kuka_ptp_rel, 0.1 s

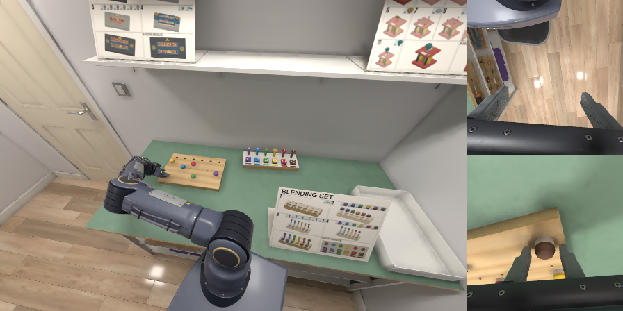R joints -8 84 -67 54 25 47 67, 621 -445 848, 2 -47 -88, 100 5 0, 42. L joints -7 -8 7 127 -20 67 23, 278 210 1109, 0 0 -100, 0 100 0, 110. Torso joints 590. Base. Head -67 46. Camera 4 -74 1606, 27 -64 -72, -92 -39 0

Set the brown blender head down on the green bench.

R: GRIP(18.4)
